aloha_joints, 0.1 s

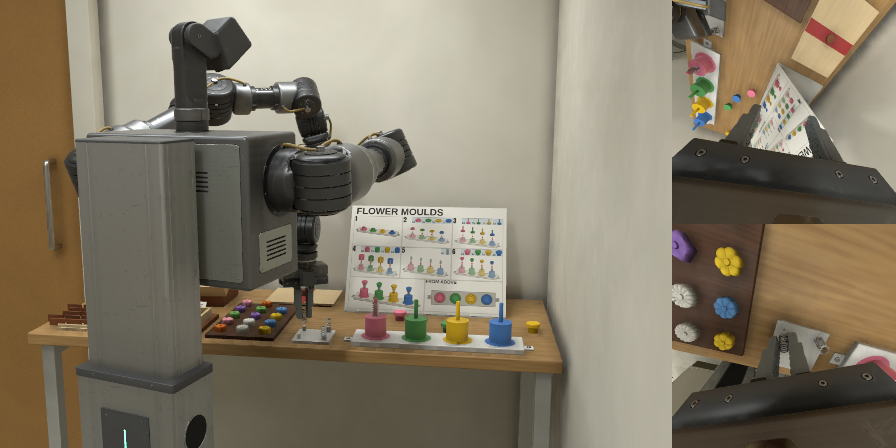R joints 95 1 -115 104 -65 -2 -33, 436 -26 53, 1 0 -100, 70 -71 0, 14. L joints 114 -4 -114 52 -68 36 91, 658 4 301, 11 -22 -97, 88 47 -1, 63. Torso joints 734. Base. Camera -1122 -854 574, 89 42 -17, 43 -90 -1
[1.995, -0.072, -1.993, 0.912, -1.184, 0.632, 1.588, 0.57, 1.653, 0.019, -2.001, 1.814, -1.132, -0.028, -0.577, 0.12, 0.734, 0.000, 0.000, 0.000]

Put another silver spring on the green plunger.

[1.995, -0.074, -1.993, 0.911, -1.184, 0.632, 1.588, 0.57, 1.750, 0.074, -1.935, 1.896, -1.175, 0.059, -0.548, 0.09, 0.734, 0.000, 0.000, 0.000]
